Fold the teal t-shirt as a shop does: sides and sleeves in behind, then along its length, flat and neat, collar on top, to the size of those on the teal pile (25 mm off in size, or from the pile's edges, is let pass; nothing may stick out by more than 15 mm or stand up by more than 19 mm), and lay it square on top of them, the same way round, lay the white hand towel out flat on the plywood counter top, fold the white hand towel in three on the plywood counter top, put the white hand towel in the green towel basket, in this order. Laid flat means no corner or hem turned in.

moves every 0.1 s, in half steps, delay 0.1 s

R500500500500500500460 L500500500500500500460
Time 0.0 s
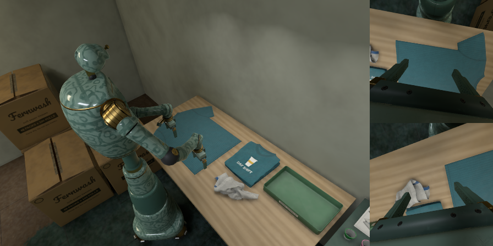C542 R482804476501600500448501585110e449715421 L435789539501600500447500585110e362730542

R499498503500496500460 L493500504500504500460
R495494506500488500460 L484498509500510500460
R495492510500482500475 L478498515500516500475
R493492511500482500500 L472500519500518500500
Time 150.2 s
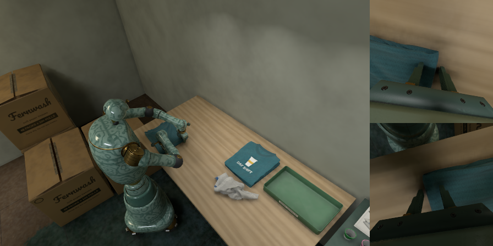C542 R407859554493599511444486582039e441806483 L445858581492599512555514418039e385784600

R498502501501500502500 L499502503
R499502503501500502497 L498502501503500501497
R499504503503500501500 L497502503
R498502501503500501497 L497502503503500501497
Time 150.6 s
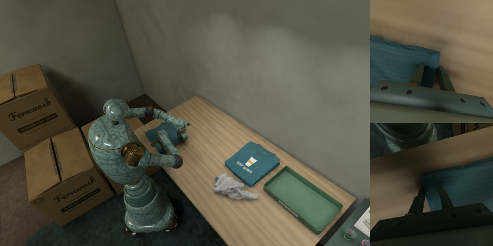C542 R406859555491599513445484582034e441806482 L444858582491599513555516418034e385784600

R498502501503500501500 L497502503503500503500
R499504503503500503497 L499502503503500503497
R497502503503500503500 L499502503505500503500
R499502503505500503497 L497502503505500503497
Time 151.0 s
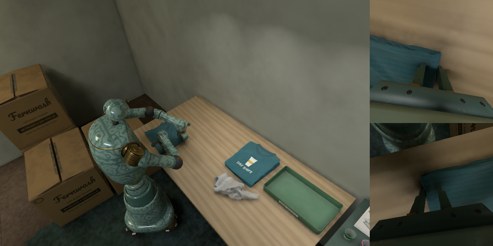C542 R406859556489598516445481581029e440807481 L444858582489598517555520419028e386783598

R499502503505500503500 L497502503505500503500
R497502503503500501497 L497502503503500501497
L497502503
R497502503500500500497 L497502503500500500497
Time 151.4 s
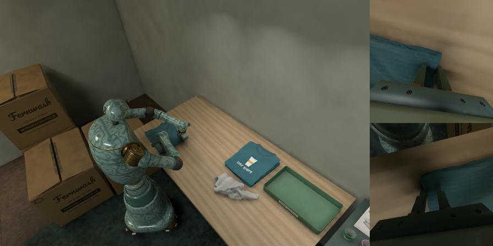C542 R406859556488598518445478581026e440807480 L444858583487597519555523419024e386783598

R497502503 L497500503
R497502503500500500497 L497500505500500500497
R497502503 L497502505
R497502503500500500497 L497502503500500500497
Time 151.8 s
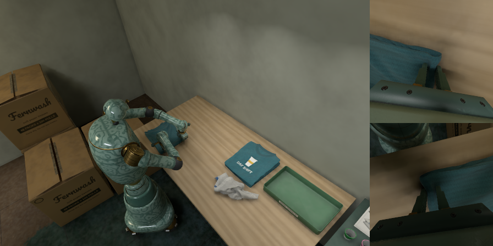C542 R405859557488598518445478581023e440807480 L443858583487597519555523419021e386783598

R497502503 L497500503
R497502503500500500497 L495500506500498500497
R497502503
R499502503500500500497 L497502503500500500497
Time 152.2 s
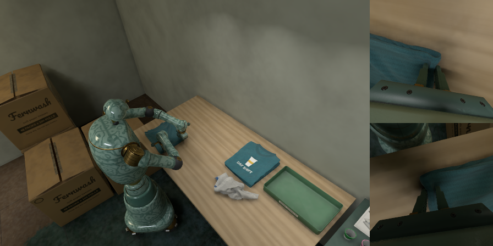C542 R405859557488597518445478581021e440807481 L443858584487597519555523420018e386783599

hold
R498502501500500500497 L499502503501500502497
hold
R498502501498500501497 L499502503500500500497
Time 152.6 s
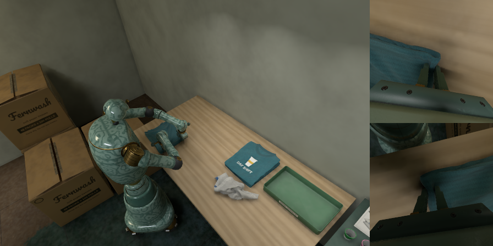C542 R405859557488597519445478580019e440807481 L443858584487597519555523420015e386783599

hold
R500502500500500500497 L499502503500500500497
hold
R500504500500500500497 L498502501500500500497
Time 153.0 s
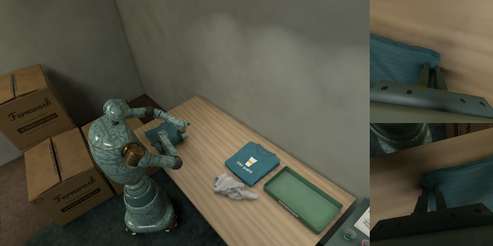C542 R405859557487597518445478580017e440807481 L443858584487597519555523420012e386783599

hold
R498502501500500500497 L499502503500500500497
R500502500500500500492 L499502503500500500495
R500504500
R500504500500500500496 L498504501498500501497
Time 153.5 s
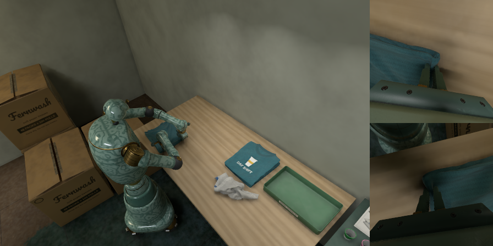C542 R405859557487597518445478580012e440807481 L443858584487597519555523420009e386783599

hold
L498504501500500500497
hold
R500504500497500499496
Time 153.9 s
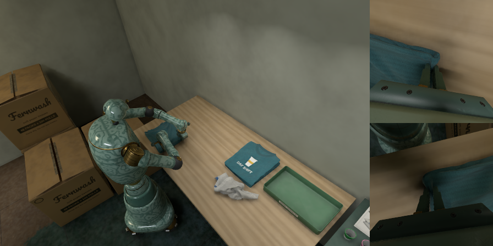C542 R405858557487597519445477580011e440807481 L443858584487597519555523420008e386783599

L498504501500500500497
hold
R499506498500502500500
hold
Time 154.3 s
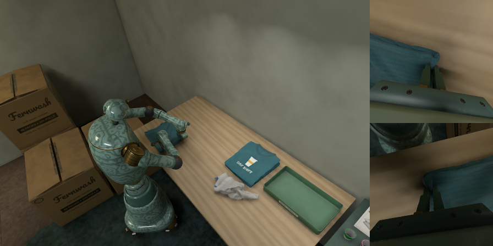C542 R405858558488598518445478581010e440807481 L443858584487597519555523420007e386783599

R499498503 L496498501498500501500
R495488506497500499500 L495488504
R494478508497500499497 L494478508497502499500
R492470509497500499497 L493470511495502497500
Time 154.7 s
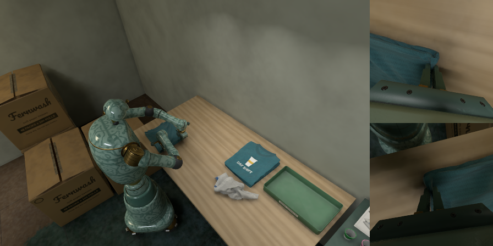C542 R404857558488598517445479581008e440806483 L442856585487597518555522419007e385782602

R491466511497500497500 L491466511495500497500e489474531
R491464511497500497497 L491464513
R492468509497500499500 L493468511497500499500
R494474508497500499500 L494474508496500499500
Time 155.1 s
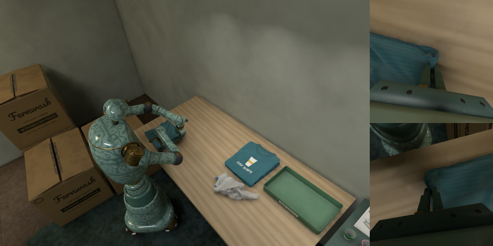C542 R402849561490598516445481581007e441801489 L440849587489598516555519419007e382777608

R495484506 L495484506
hold
hold
hold
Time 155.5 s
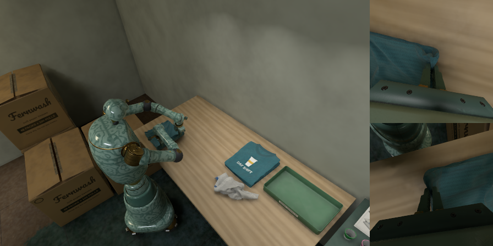C542 R402847562491598515445483582007e442800491 L440846588490598514555517418007e381776610

R492486509 L492486509499500498500
R485472519497500499500e495486531 L487472519
R483464526e492480542 L483464526497500499500
R481460527497500499500e494474542 L481462527497500499500
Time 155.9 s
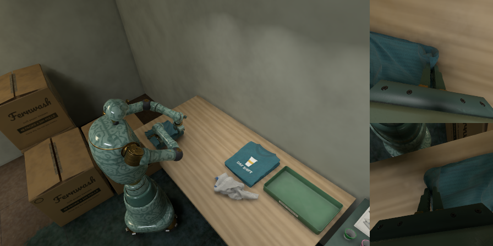C542 R400843564491599514445484582007e441797496 L438842591491599513555516418007e378773615

R481456527497500499500 L481458527497500499500
R477454528497500499500 L482454529497500499500
R478452530495500497500 L480452529497500499500
R480448529 L480448529497498497500
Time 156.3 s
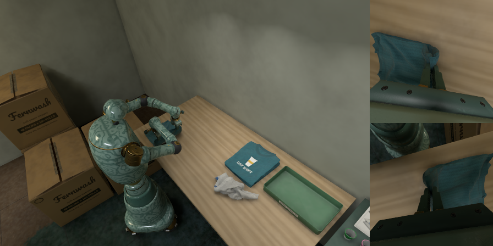C542 R396833571492599512445486582007e439788507 L434832597492599511555514418007e372767622

R481446527497500499500 L481446527495498497500
R482444524497500497500 L482444524
R485442519495498497500e486452536 L486442521497500499500
R486440517495498497500e487452531 L488440516497500497500
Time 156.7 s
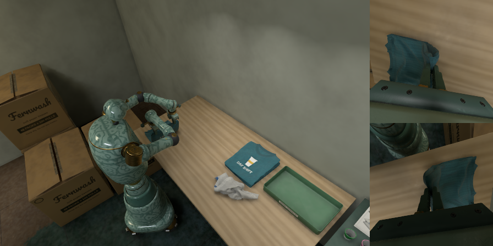C542 R392821577494599508444490583007e436777516 L430820603494599509556511418007e366760628

R489440512497500497500e490446528 L491440513495500497500
R492440509497500497500e493444523 L493440511495500497500
R494438508495500497500e491444519 L494438508495500497500
R494438508495500497500e489444518 L494438508
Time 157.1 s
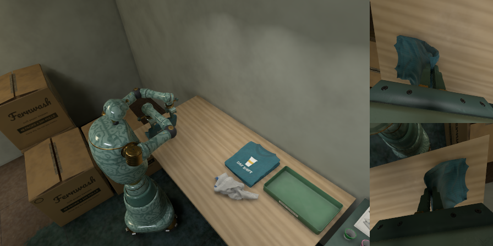C542 R390808579496600505444494583007e434765521 L428807606497600505556506417007e362753631

R494440506495500497500e486448517 L495440506497500497500
R495442506495500497500 L497442505495500497500
R497442503495500497500 L497442503495500497500
R496444501497500497500 L499444503495500497500
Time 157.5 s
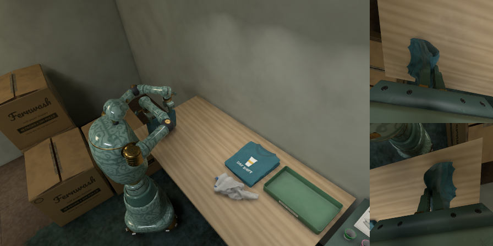C542 R389794581499600501444498583007e431753524 L427794608499600502556502417007e360746632

R498448501 L500446500
R500450500 L500450500
R499452498498500501500 L499454498
R499456498 L500456500
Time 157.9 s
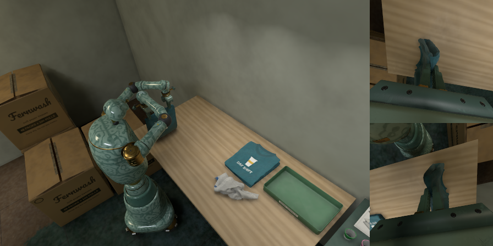C542 R389783581500600500444499583007e430743524 L427783608500600500556500417007e359739631

R500458500e492458496 L500456500
R500462500e492458496 L499460498
R499464498e492466494 L499464498
R499466498e494476495 L500468500
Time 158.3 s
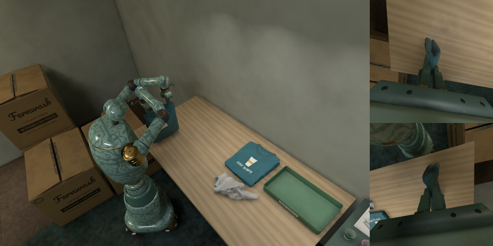C542 R389774581499600500444500583007e428735523 L427774608500600500556500417007e359734629

R500470500e494480495 L500470500
R498474501e493484498 L499472498
R497476499 L499476498
R499478498 L500478500
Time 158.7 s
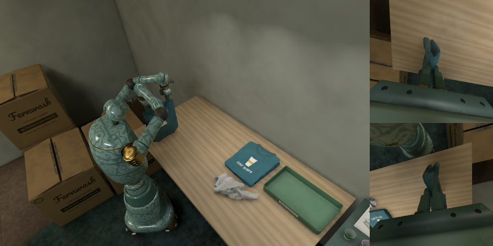C542 R389768581499600500444500583007e427730523 L427767608500600500556500417007e360730627

R499488498 L498488501
hold
hold
hold
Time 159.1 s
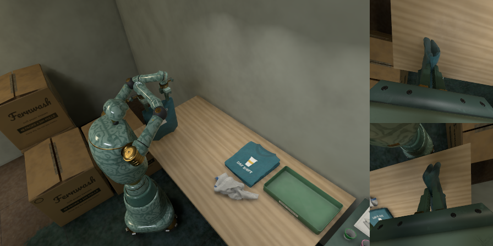C542 R389766581499600500444500583007e426729523 L427765608500600500556500417007e360729627

hold
hold
hold
R497500499
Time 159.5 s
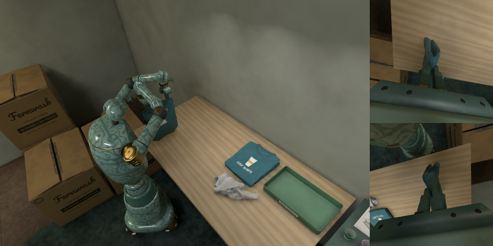C542 R389766581499600500444500583007e426729523 L427765608500600500556500417007e360729627

hold
hold
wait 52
R509496489499496498500 L503498497499494498500
R519494480499490496500 L509496495499488496500
